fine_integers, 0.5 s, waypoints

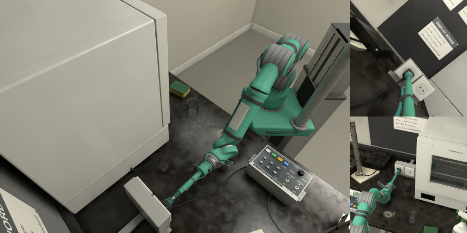R 594 637 73, 71 71 0, 35 -36 87, 0. Camera 563 886 853, 2 -63 -78, -100 -3 0
59420,63663,7259,12754,16639,20882,0

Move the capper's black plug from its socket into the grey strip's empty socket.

57558,61656,7471,12758,16662,20879,0
